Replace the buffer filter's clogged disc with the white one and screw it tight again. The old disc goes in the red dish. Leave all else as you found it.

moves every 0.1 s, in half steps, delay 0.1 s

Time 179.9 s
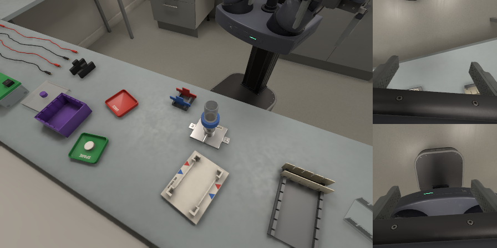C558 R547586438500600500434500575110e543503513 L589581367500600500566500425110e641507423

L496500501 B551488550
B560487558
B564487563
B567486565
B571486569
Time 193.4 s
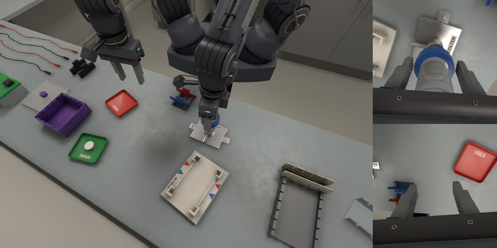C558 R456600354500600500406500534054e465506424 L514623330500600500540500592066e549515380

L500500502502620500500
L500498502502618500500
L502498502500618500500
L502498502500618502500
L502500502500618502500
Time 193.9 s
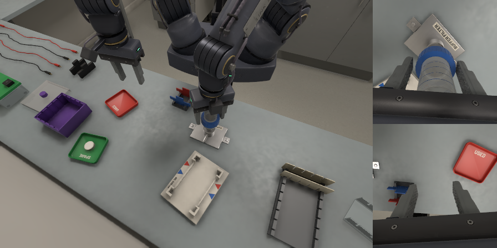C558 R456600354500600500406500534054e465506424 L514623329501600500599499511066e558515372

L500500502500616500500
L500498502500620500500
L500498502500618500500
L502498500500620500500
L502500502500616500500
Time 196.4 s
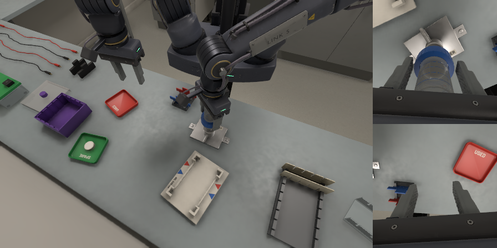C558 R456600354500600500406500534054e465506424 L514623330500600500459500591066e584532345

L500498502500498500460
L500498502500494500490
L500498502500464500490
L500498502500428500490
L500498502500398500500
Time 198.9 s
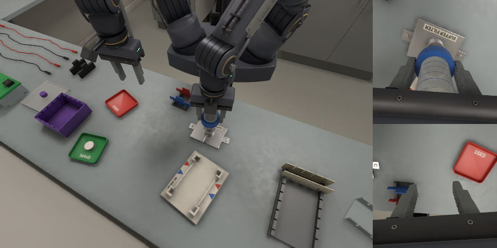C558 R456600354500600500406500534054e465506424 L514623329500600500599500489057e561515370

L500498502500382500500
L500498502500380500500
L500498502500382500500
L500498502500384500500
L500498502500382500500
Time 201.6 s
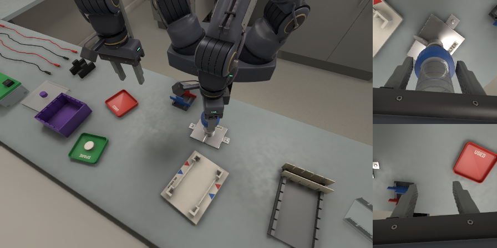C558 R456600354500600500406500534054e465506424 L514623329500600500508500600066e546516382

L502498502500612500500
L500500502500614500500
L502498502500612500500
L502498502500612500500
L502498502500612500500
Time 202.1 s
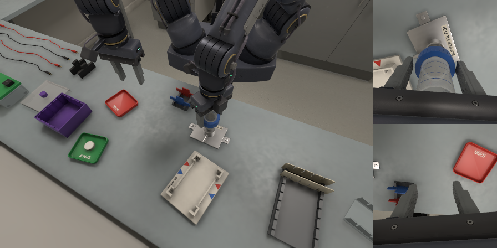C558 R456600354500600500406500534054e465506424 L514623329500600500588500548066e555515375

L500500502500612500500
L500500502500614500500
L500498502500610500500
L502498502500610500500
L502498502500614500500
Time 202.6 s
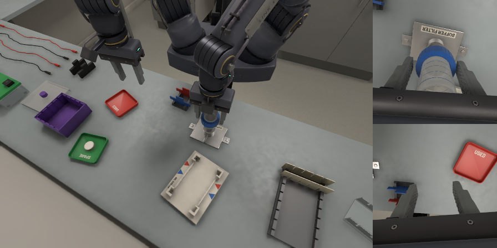C558 R456600354500600500406500534054e465506424 L514623329500600499588500453066e563516368

L502500502502612500500
L500500502502610500500
L500500500500614500500
L502498502500614500500
L502498502500612500500
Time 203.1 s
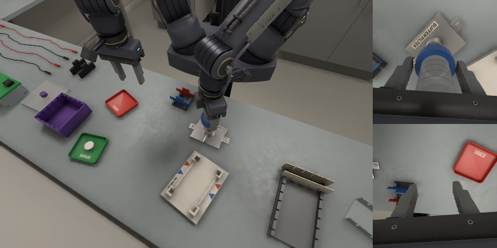C558 R456600354500600500406500534054e465506424 L514623329500600500519500402066e569518361

L502498502500612500500
L500500502500614500500
L500500502500612502500
L500498502500610502500
L502498502500612500500
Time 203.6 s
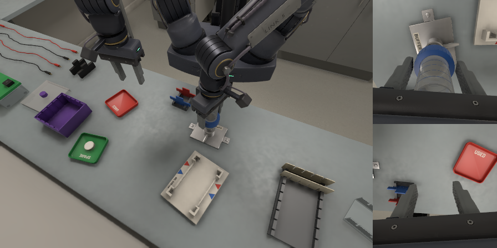C558 R456600354500600500406500534054e465506424 L514623329500600500422500438066e575522355

L502498502500612500500
L500500502500614500500
L500500502500612500500
L500500502500612500500
L502498502500606500500
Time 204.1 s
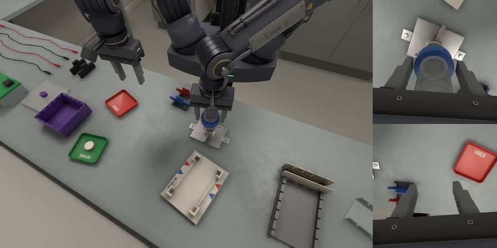C558 R456600354500600500406500534054e465506424 L514623329500600500405500531066e580527350

L502498502500592502500
L500498502500558502500
L500500502500524500500
hold
L500498502500500500460
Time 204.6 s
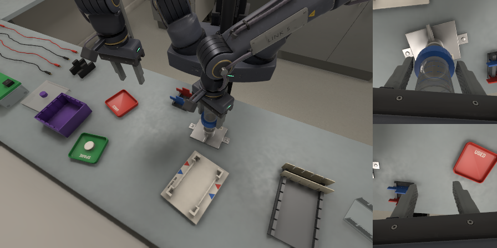C558 R456600354500600500406500534054e465506424 L514623329500600500435500576066e583530346

L502498502500500500460
L502498502500500500460
hold
hold
L500498502500500500460
L500498502500494500490
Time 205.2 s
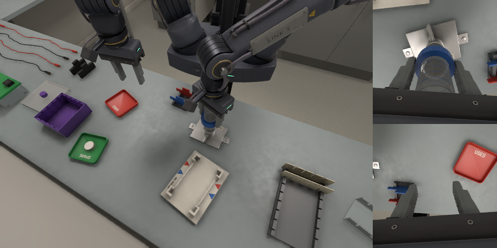C558 R456600354500600500406500534054e465506424 L514623329500600500435500576057e583530346

L500498502500462500490
L500498502498428500490
L500498502498402500500
L500498502500392500500
L500498502500388500500
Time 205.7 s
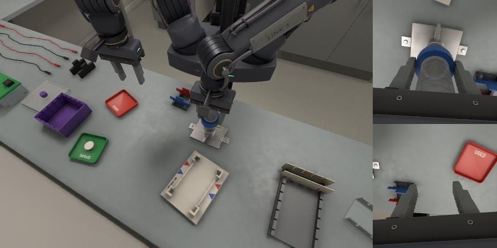C558 R456600354500600500406500534054e465506424 L514623329500600500406500533057e581528349

L500498502500388500500
L500498502500388500500
L500498502500386500500
L500498502500386500500
L500498502500388500500
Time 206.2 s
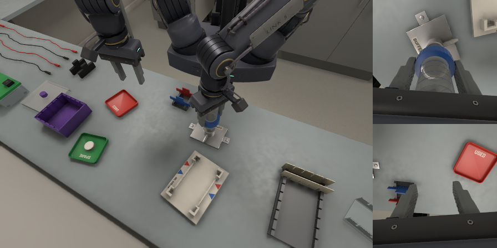C558 R456600354500600500406500534054e465506424 L514622329500600500420500440057e577523354

L500498502500386500500
L500498502500388500500
L500498502500388500500
L500498502500386500500
L500498502500388500500
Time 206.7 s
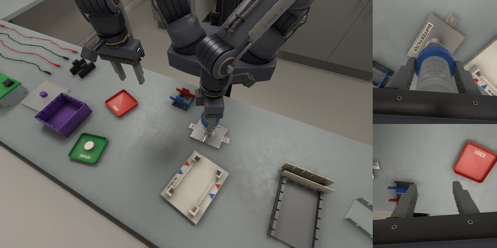C558 R456600354500600500406500534054e465506424 L514622329500600500508500400057e571519360

L500498502500388500500
L500498502500388500500
L500498502500390500500
L500498502500388500500
L500498502500386500500
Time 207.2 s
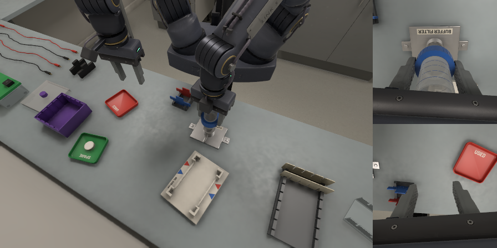C558 R456600354500600500406500534054e465506424 L514622329500600500582500443057e565516367

L500498502500386500500
L500498502500388500500
L500498502500390500500
L500498502500390500500
L500498502500388500500
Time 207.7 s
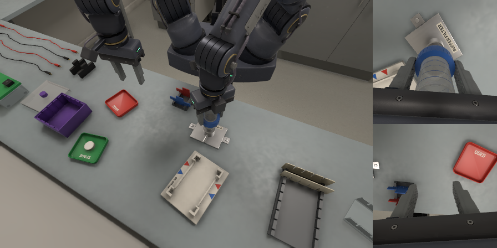C558 R456600354500600500406500534054e465506424 L514622329500600500589500547057e557515373

L500498502500386500500
L500498502500386500500
L500498502500388500500
L500498502500386500500
L500498502500388500500
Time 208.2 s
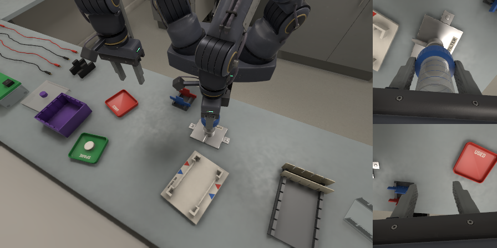C558 R456600354500600500406500534054e465506424 L514622329500600500510500600057e549515381

L500496502500396500500
L500496502500408500500
L500496502500440500500
hold
hold
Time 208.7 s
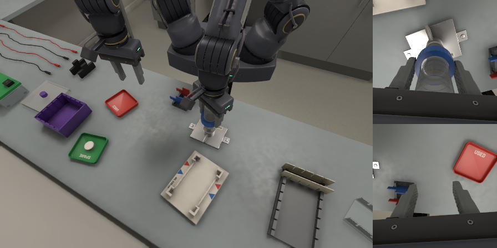C558 R456600354500600500406500534054e465506424 L514622329500600500441500581057e541517387

hold
L500500502
L500502502500500500510
L500502502500500500508
hold
hold
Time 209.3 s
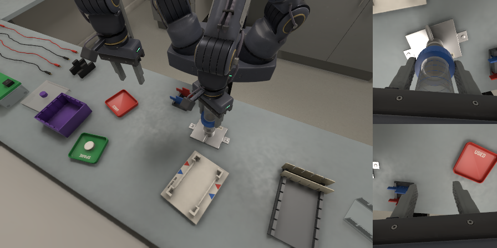C558 R456600354500600500406500534054e465506424 L514622329501600500440500580057e541517387

L502498502500502502500
L504486501500506502500
L504474501500512500500
L502468502498514500500
L502472502500514500500
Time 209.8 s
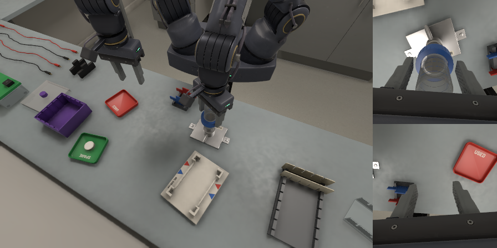C558 R456600354500600500406500534054e465506424 L514619329500600500445500583065e542516387

L502482502500508500500
hold
hold
L502500502500500500470
hold
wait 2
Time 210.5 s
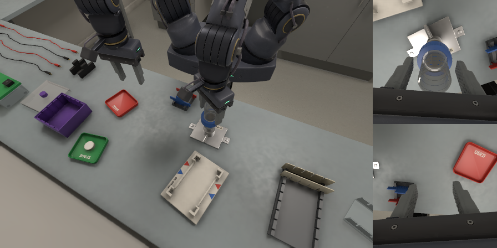C558 R456600354500600500406500534054e465506424 L514616329500600500449500586065e544515388

hold
hold
hold
hold
L502498502500500500493
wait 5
L500498502500500500504
hold
hold
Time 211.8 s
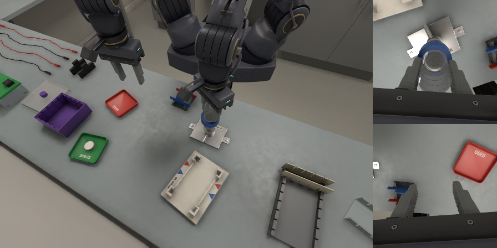C558 R456600354500600500406500534054e465506424 L514616329500600500449500586040e544515388

hold
L502488502
L502472502
L502452502
L508440498
L539442489
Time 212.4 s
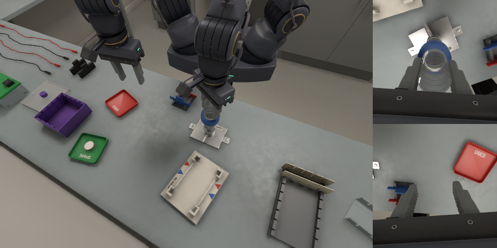C558 R456600354500600500406500534054e465506424 L514611330500600500449500586040e546513390

R504498501 L573458480
R517500495500496500500 L601478472
R534502487500492502500 L607492471
R559504476500484502500 L610498469
R579504468500478500500 L610498469
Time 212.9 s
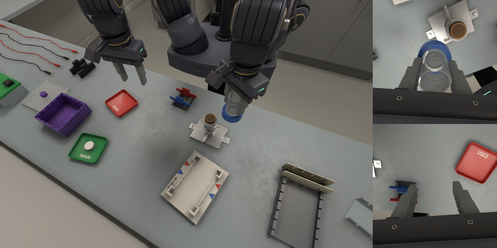C558 R459600353500600500405500532054e465506423 L532602324500600500449500586040e558508389

R591506464500474500500 L608498469
R596506461500472500500 L608500471
R598508461500472500500 L601500472
R598508461500472498500e542510453 L587498477
R595508463500472498500e544510453 L564498482
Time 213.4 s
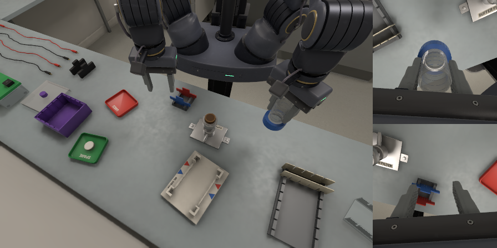C558 R478602345499600500401499512054e472508413 L556602317500600500449500586040e570507384

R595506463498472500500e542514453 L541498490
R596508461498474500500e542518451 L520498496
R593510464500474498500
R581520468500476498500
R563530476500482500500
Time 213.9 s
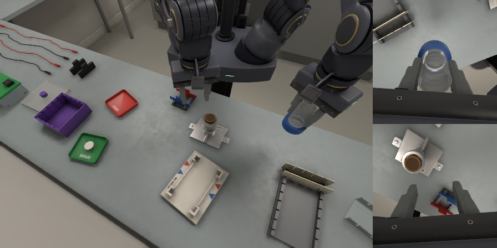C558 R505605333500600500401500486054e483512401 L569602313500600500449500586040e574507383

R538532487498490500500
R513526495 L498498502
R502516502500498498500
hold
hold
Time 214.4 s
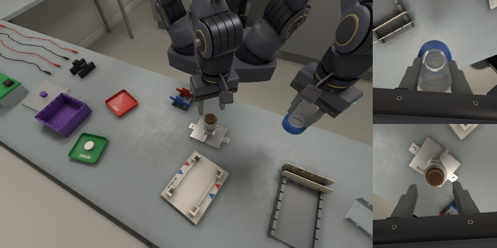C558 R515611330500600500403500477054e488516394 L569602313500600500449500586040e574507383

hold
R498498502
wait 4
R498498502 L498498502
hold
hold
L498498502
hold
R498500502
R498510502
R498524502498500500495
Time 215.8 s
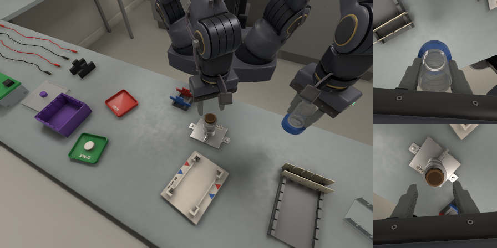C558 R514611330500600500403500477054e488516394 L568602313500600500449500586040e574507383

R500538502
R500544502500500500493
R498538502
R498526502
R500512502
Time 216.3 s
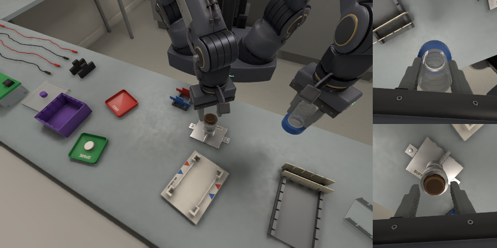C558 R514620330500600500403500477047e489518390 L568602313500600500449500586040e574507383

R500504502
hold
R498498502500500500481
hold
hold
R500498502
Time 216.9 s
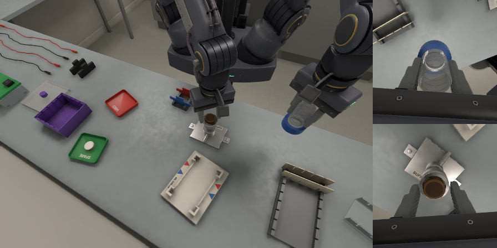C558 R514622330500600500403500477042e489519389 L568602313500600500449500586040e574507383

hold
hold
R498498502500500500494
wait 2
R498482502
R495464505498502500500
R470454516498510500500
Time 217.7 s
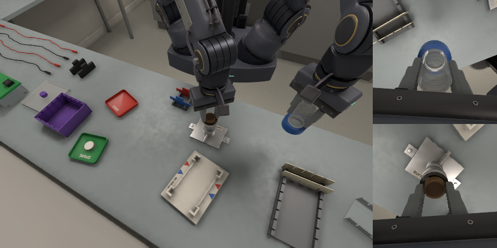C558 R514620330500600500403500477033e489518390 L568602313500600500449500586040e574507383

R441456530500518500500
R416472541500526500500
R403488547500530500500
R398498550500530500500
R397498548502530500500
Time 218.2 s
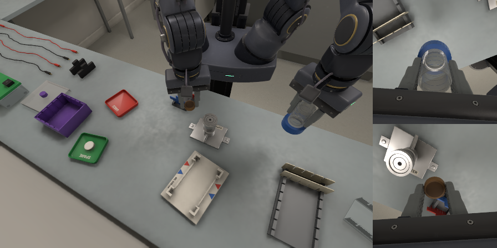C558 R499613337500600499400500493033e481512401 L568602313500600500449500586040e574507383

R399498548502530502500
R399500548500532502500
R398500550500532502500
R400498550500532500500
R399498548500532500500
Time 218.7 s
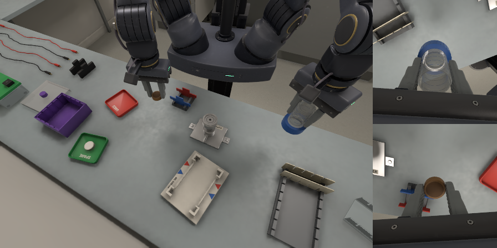C558 R470613350500600500403500523033e470508413 L568602313500600500449500586040e574507382

R397498548500532500500
R398500550500530502500
R400500550500530502500
R401506548500532502500
R403514545500530500500
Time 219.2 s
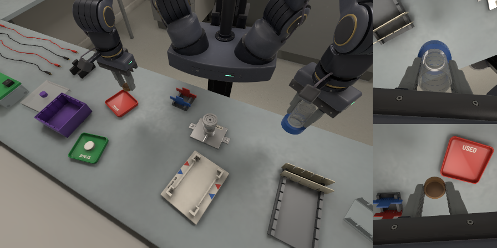C558 R444613362500600500413500549033e463508422 L568602313500600500449500586040e574507382

R420534538500526500500
R443548529500518500500
R470548516500510502500
R489536506
R498518502
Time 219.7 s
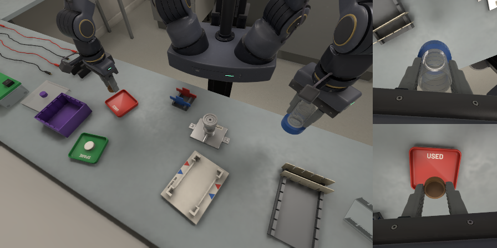C558 R428623369500600500423500563033e458510419 L568602313500600500449500586040e574507382

hold
R502498502
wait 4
R502498500
hold
hold
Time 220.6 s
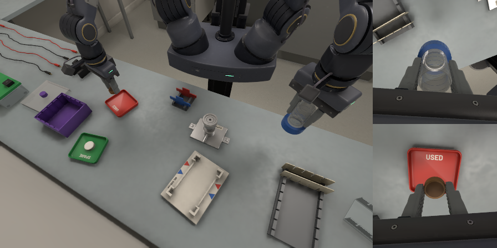C558 R428624369500600500423500563032e457511417 L568602313500600500449500586040e574507382

hold
R505512505
R510528510
R517548515e498510470
R521560516500498500500e496516460
R517562513
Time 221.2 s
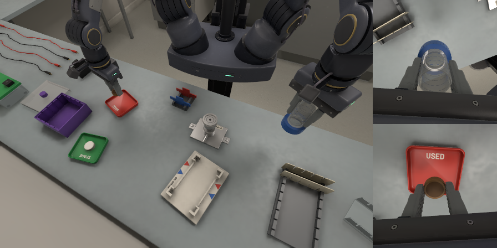C558 R430630370500600500423500563033e457512414 L568602313500600500449500586040e574507382

R510554510
R505540505
R503528504500500500510
hold
R500502502
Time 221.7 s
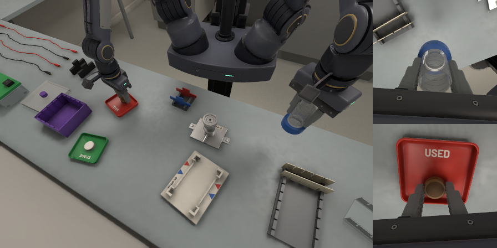C558 R433642372500600500422499563033e455517406 L568602313500600500449500586040e574507382

hold
hold
hold
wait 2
R502482500
R500462500
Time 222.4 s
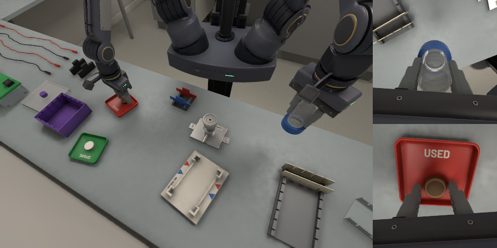C558 R433643372500600501422499563042e454517406 L568602313500600500449500586040e574507382

R497434496498500500500
R494412491
R486410468500498500500
R476420448500496500503
R465446423500496500500
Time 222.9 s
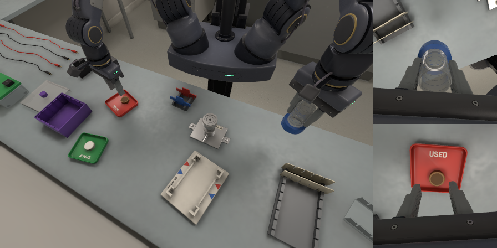C558 R430625368500600500422500562042e458511416 L568602314500600500449500586040e574507382

R458472410500496500504
R455490405500496500500
R455496405500494500500
R455500405500494500500
R455502405500494500503
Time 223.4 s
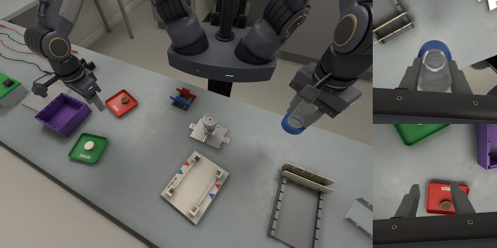C558 R420619347500600500419500559046e456518403 L568602313500600500449500586040e574507382

R456508407498496500500
R458516408498496500500
R463536426
R473548446498498500500
R486548472
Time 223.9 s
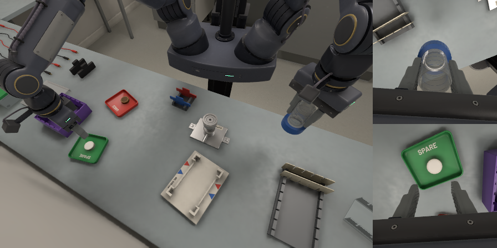C558 R409625322501600501417500556049e450535385 L568602313500600500449500586040e574507383

R496532491498498502500
R500516500
hold
hold
hold
R503512504
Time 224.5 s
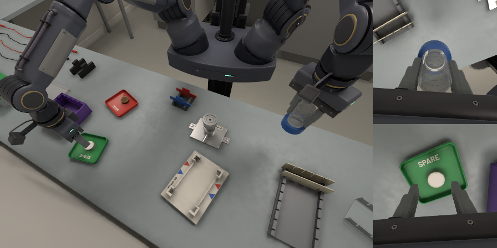C558 R408631320500600500416500555049e448542381 L568602313500600500449500586040e574507383

R503526507500500500497
R504546511
R502552512
R502548508
R503532504
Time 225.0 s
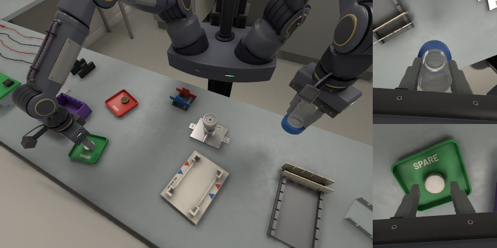C558 R408640322500600500416500555046e447544379 L568602313500600500449500586040e574507383

R502514502
hold
R500498502
R500498502500500500481
hold
hold
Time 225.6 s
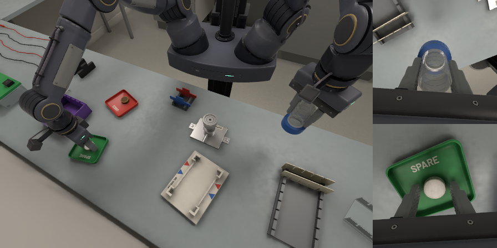C558 R408644322500600500416500555044e446546379 L568602313500600500449500586040e574507383

hold
hold
hold
R502498502498500500494
hold
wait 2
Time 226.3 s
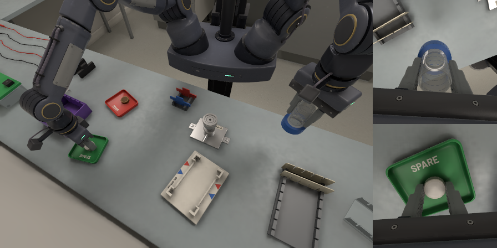C558 R408644322500600500416500555032e446546379 L568602313500600500449500586040e574507383

R500480500
R500456500
R500424502
R505404503
R517388503500496500500
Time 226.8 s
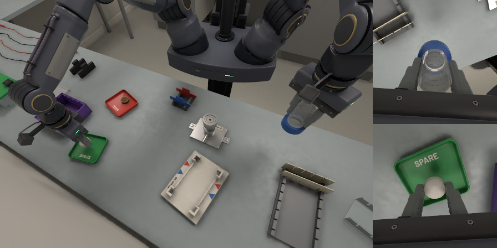C558 R408636322500600500416500555032e447542381 L568602313500600500449500586040e574507383

R533394504502492500500
R564416506502486500500
R589442509502482500500
R608468510500478500500e551450523
R614486509500474500500
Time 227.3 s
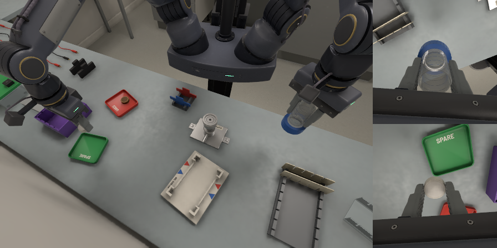C558 R423612323500600500411500546032e455528388 L568602313500600500449500586040e574507383

R614498511500474500500
R614500511500474500500
R616498510500476498500
R616498510500476498500
R614498511500476500500
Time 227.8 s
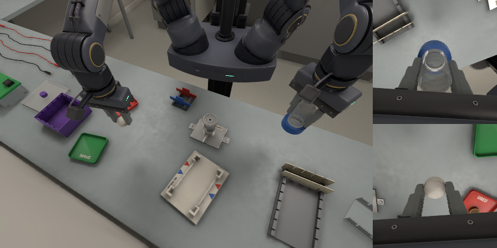C558 R452612325500600500403500525032e466519394 L568602313500600500449500586040e574507383

R616498510500474500500
R616498510502474500500
R616498510500474498500
R614500511500474500500
R614500511500474500500
